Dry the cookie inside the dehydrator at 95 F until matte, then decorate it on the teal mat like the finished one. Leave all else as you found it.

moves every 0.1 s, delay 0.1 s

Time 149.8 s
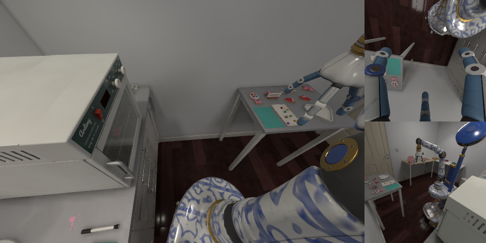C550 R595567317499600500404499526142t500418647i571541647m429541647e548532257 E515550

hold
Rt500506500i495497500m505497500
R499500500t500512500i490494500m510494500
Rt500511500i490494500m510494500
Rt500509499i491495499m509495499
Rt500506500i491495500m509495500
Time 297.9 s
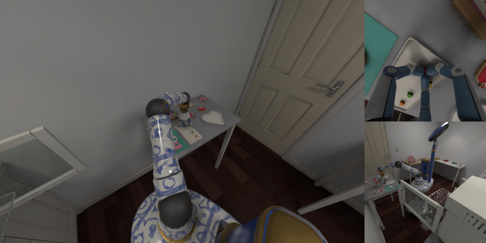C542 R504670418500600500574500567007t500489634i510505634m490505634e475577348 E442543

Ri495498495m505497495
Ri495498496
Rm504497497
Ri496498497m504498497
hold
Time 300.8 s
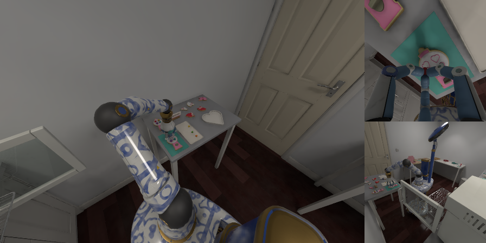C542 R478662386500600500581500441007t500488633i509506633m490505633e448562320 E442543

hold
R501505501
R502509501500499500500
R502509501t500503498i498497498m503498498
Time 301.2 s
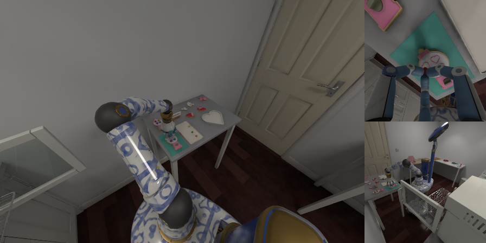C542 R478664386500600500581500442007t500488633i509506633m490505633e448563321 E442543

R501507501
R501506500
R500506500
hold
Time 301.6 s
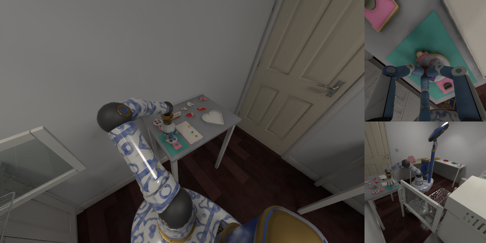C542 R478667386500600500581500442007t500488633i509506633m490505633e448564322 E442543

hold
hold
Rt500502499i499498499m502499499
Rt500500501i499500500m501500500
Rt500499500i501501500m499501500
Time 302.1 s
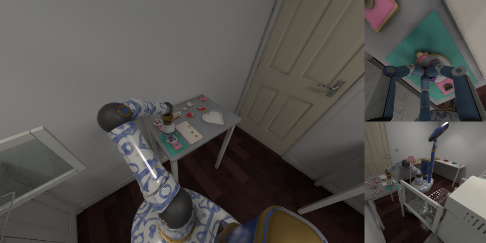C542 R478667386500600500581500442007t500488633i509506633m490505633e448564322 E442543

Rt500498500i502501500m498501500
Rt500497500i503501500m497501500
Rt500497500i503502500m497502500
hold
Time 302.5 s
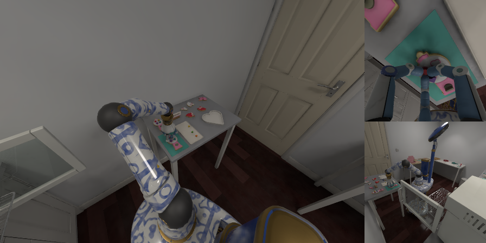C542 R478667386500600500581500442011t500486633i511507633m488506633e448564322 E442543

Ri502501500
R501494501t500496500i504502500m497503500
R502484501500499500500
R510482509500496500500
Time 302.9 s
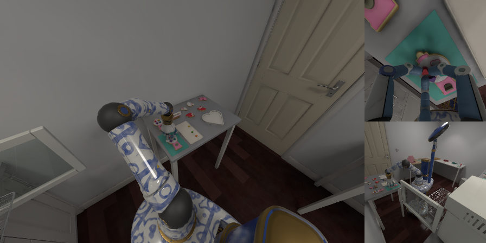C542 R479666387500600500582500442018t500483633i514509633m486508633e448563321 E442543

R523487521501491500500
R534494531500487500500
R539497535500484500500
R541499537500483500500
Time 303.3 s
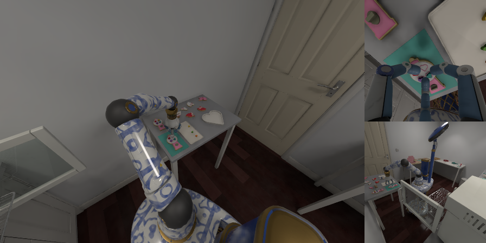C542 R489661396500600499589500455022t500481633i516510633m484510633e457566332 E442543

R540499537501484500500
R539499536501484499500
R536499533501485499500
R530502527501488500500
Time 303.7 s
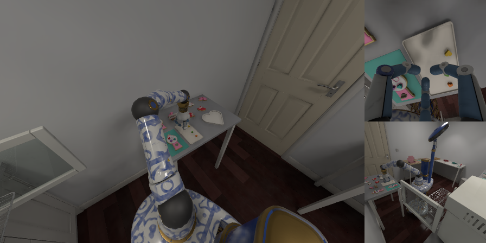C542 R506661411500600499597499477022t500481633i516510633m484510633e471574345 E442543

R520508517501493500500
R508509508501497500500
R502505503
hold
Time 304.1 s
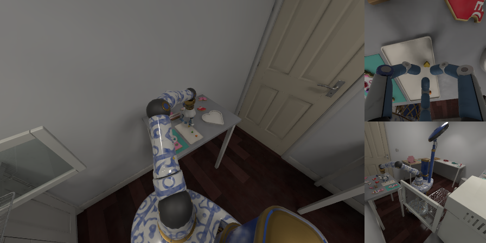C542 R513663418500600499599500487022t500481633i516510633m484510633e476578349 E442543

hold
hold
hold
R501505500500502500500t500502499i499499499m501499499
R502510501500504500500t500504498i496497498m504497498
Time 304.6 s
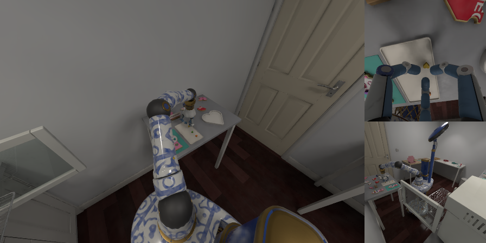C542 R513664418500600500599500486022t500481633i516510633m484510633e476578349 E442543

R501511501500504500500t500503500i498498500m502498500e497508504
R500509500t500501499i499499499m501499499
R500508500t500502499i497499498m503498498
R500507500t500500499i499500500m501500500
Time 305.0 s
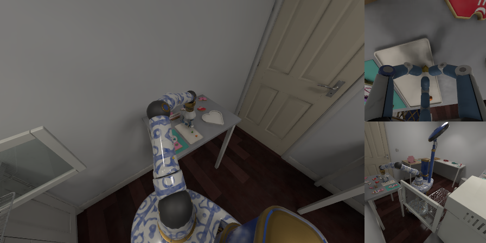C542 R513668418500600500598500482016t500484632i514508632m486508632e475581350 E442543

Rt500502500i497498499m503498499
R500501500t500501500
Rt500501501i500500501m500500501
Rt500504501i497499501m503499501
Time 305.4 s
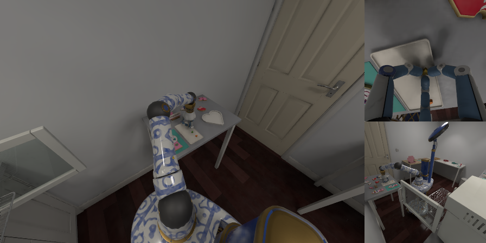C542 R513670418500600500598500482011t500486632i511506631m489506631e475581350 E442543

Ri497499502m503499502
Rt500504501i497498501m503498501
Rt500499500
Rt500502498i497498497m503498497
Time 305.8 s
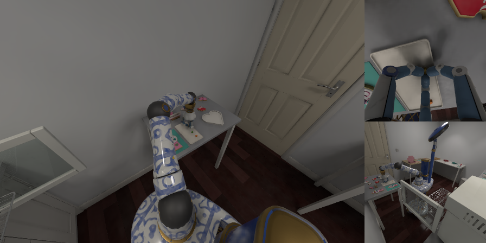C542 R513670418500600500598500482007t500489633i510506634m490506634e475581350 E442543

Ri496498496m504498496
Rt500503498
hold
hold
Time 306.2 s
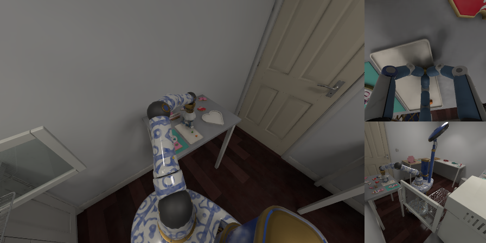C542 R513670418500600500598500482007t500488633i510506633m490506633e475581350 E442543

R500495500
R500489500
R500481499
R499477499500498500500
R497481497500491500500
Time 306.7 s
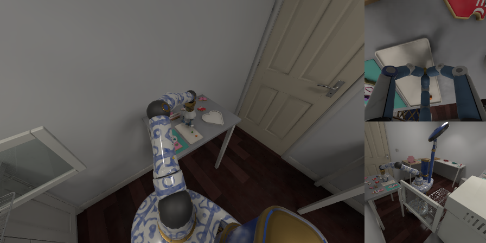C542 R513664418500600500598500482007t500488633i510506633m490506633e475578349 E442543

R494489494500483500500
R491496491500473500500
R489499489500466500500
R487499488500461500500
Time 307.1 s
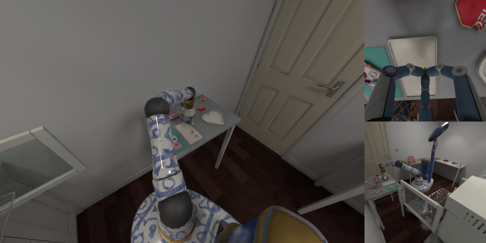C542 R510660415500600500599500513007t500488633i510506633m490506633e474572345 E442543

R486499487500459500500
R486500487500458500500
R487500486500457499500e498486488
R487500486500458499500
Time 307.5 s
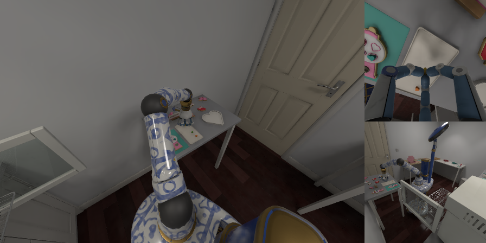C542 R504660410500600501574500567007t500488633i510506633m490506633e474565339 E442543

R486500487499458500500
R486499487499458500500
R486499487500457500500
R486499486500458500500
